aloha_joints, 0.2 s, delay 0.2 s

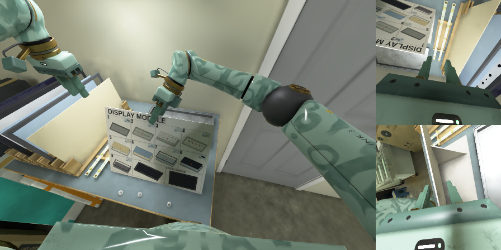R joints 87 -2 -81 61 -93 94 -41, 432 144 237, -37 50 -78, 85 -15 -50, 40. L joints 107 65 -85 96 143 -131 69, 454 394 324, 6 0 -100, 17 98 1, 32. Torso joints 438. Base. Head 4 48. Camera 115 5 562, 67 4 -74, 6 -100 0
[1.859, 1.138, -1.480, 1.667, 2.498, -2.282, 1.197, 0.29, 1.526, -0.040, -1.419, 1.061, -1.618, 1.642, -0.715, 0.37, 0.438, 0.000, 0.000, 0.000, 0.064, 0.834]

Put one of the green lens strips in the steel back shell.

[1.859, 1.137, -1.480, 1.666, 2.498, -2.282, 1.197, 0.29, 1.528, -0.044, -1.419, 1.053, -1.617, 1.646, -0.720, 0.00, 0.438, 0.000, 0.000, -0.001, 0.064, 0.834]
